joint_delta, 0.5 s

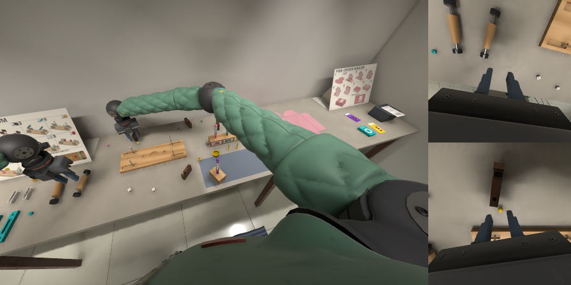R joints 80 -4 -101 61 -94 76 -128, 839 264 56, -1 0 -100, 24 -97 0, 31. L joints 91 81 -107 124 81 -76 43, 575 471 142, 0 -1 -100, -1 -100 1, 31. Torso joints 720. Base. Head -17 49. Camera 138 -14 695, 62 -20 -76, -30 -95 1

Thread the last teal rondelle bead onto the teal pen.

R488496493488493487490500 L470589524436512514348500 B500500500 E500500
